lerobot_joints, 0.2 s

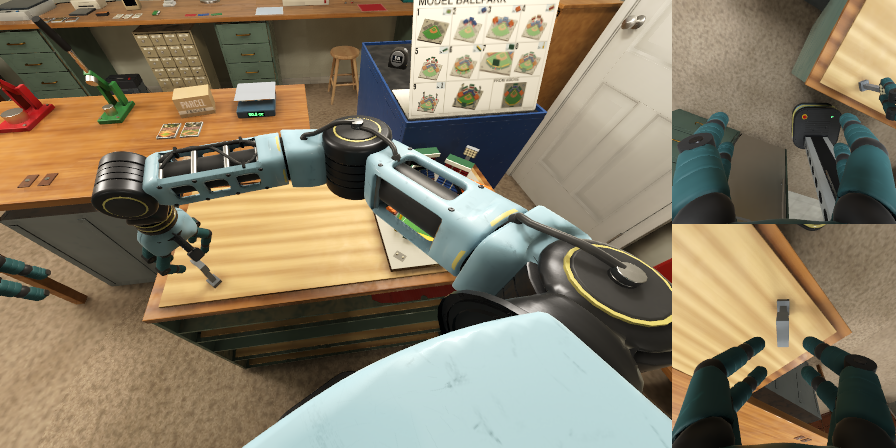R joints 86 2 -89 75 76 -82 -39, 506 83 131, 19 8 -98, -39 92 0, 38, tips 19 -27 131, 19 27 131, -19 27 131, -19 -27 131. L joints 72 58 -50 101 -95 115 -51, 467 308 247, 0 0 -100, 0 -100 0, 112, tips 19 66 131, 19 -66 131, -19 -66 131, -19 66 131. Torso joints 687. Base. Head -32 53. Camera 117 -37 579, 51 -32 -80, -53 -85 0
{"right_j1.pos": 85.5, "right_j2.pos": 2.1, "right_j3.pos": -89.4, "right_j4.pos": 75.1, "right_j5.pos": 76.0, "right_j6.pos": -81.6, "right_j7.pos": -39.2, "right_grip.pos": 34, "right_thumb_x.pos": 18.5, "right_thumb_y.pos": -27.3, "right_thumb_z.pos": 131.4, "right_index_x.pos": 18.6, "right_index_y.pos": 27.3, "right_index_z.pos": 131.1, "right_middle_x.pos": -18.6, "right_middle_y.pos": 27.3, "right_middle_z.pos": 131.0, "right_ring_x.pos": -18.6, "right_ring_y.pos": -27.4, "right_ring_z.pos": 131.1, "left_j1.pos": 71.8, "left_j2.pos": 58.2, "left_j3.pos": -50.3, "left_j4.pos": 101.4, "left_j5.pos": -95.2, "left_j6.pos": 115.3, "left_j7.pos": -51.3, "left_grip.pos": 100, "left_thumb_x.pos": 18.6, "left_thumb_y.pos": 66.1, "left_thumb_z.pos": 131.0, "left_index_x.pos": 18.6, "left_index_y.pos": -66.1, "left_index_z.pos": 131.0, "left_middle_x.pos": -18.6, "left_middle_y.pos": -66.1, "left_middle_z.pos": 131.0, "left_ring_x.pos": -18.6, "left_ring_y.pos": 66.1, "left_ring_z.pos": 131.0, "t1.pos": 687.2, "forward.pos": 0.0, "left.pos": 0.0, "turn_left.pos": 0.0, "pan.pos": -32.1, "tilt.pos": 52.6}

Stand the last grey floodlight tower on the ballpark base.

{"right_j1.pos": 85.5, "right_j2.pos": 2.5, "right_j3.pos": -89.4, "right_j4.pos": 75.5, "right_j5.pos": 76.0, "right_j6.pos": -81.6, "right_j7.pos": -39.0, "right_grip.pos": 35, "right_thumb_x.pos": 18.5, "right_thumb_y.pos": -27.3, "right_thumb_z.pos": 131.5, "right_index_x.pos": 18.6, "right_index_y.pos": 27.6, "right_index_z.pos": 131.2, "right_middle_x.pos": -18.6, "right_middle_y.pos": 27.0, "right_middle_z.pos": 131.0, "right_ring_x.pos": -18.6, "right_ring_y.pos": -27.0, "right_ring_z.pos": 131.1, "left_j1.pos": 71.8, "left_j2.pos": 58.2, "left_j3.pos": -50.3, "left_j4.pos": 101.4, "left_j5.pos": -95.2, "left_j6.pos": 115.3, "left_j7.pos": -51.2, "left_grip.pos": 100, "left_thumb_x.pos": 18.6, "left_thumb_y.pos": 66.1, "left_thumb_z.pos": 131.0, "left_index_x.pos": 18.6, "left_index_y.pos": -66.1, "left_index_z.pos": 131.0, "left_middle_x.pos": -18.6, "left_middle_y.pos": -66.1, "left_middle_z.pos": 131.0, "left_ring_x.pos": -18.6, "left_ring_y.pos": 66.1, "left_ring_z.pos": 131.0, "t1.pos": 687.2, "forward.pos": 0.0, "left.pos": 0.0, "turn_left.pos": 0.0, "pan.pos": -32.0, "tilt.pos": 52.6}
